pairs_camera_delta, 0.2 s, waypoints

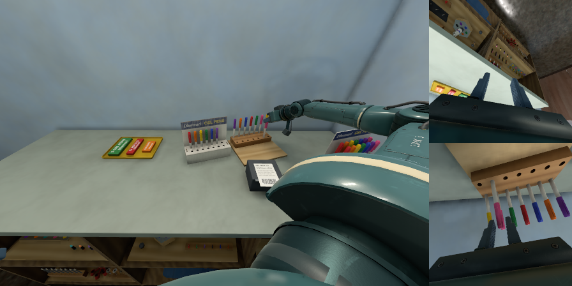R 283 -120 754, -25 7 97, -95 18 -25, 23. L -468 236 280, -21 52 83, -86 29 -41, 46. Base. Head -40 36. Camera 494, 0 -81 -58

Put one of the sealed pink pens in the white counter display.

R: position x=-2 y=+0 z=+6 rotation rx=+0.0 ry=-0.2 rz=+0.4 | L: position x=+0 y=+0 z=+0 rotation rx=-0.1 ry=+0.1 rz=+0.2 | base forward=+0 left=+0 turn_left=+0.0
